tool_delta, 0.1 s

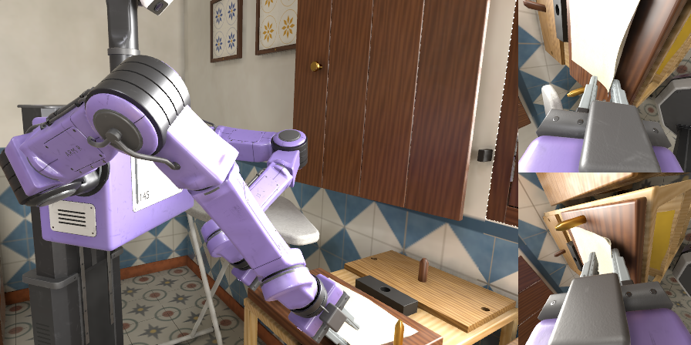R 168 415 633, 60 71 38, -60 71 -37, 28. L 58 416 806, 59 71 38, -60 71 -38, 28. Base. Camera 476, 0 19 98, 100 -2 0

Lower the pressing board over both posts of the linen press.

R500502491 L500502491500500500500 B500500500
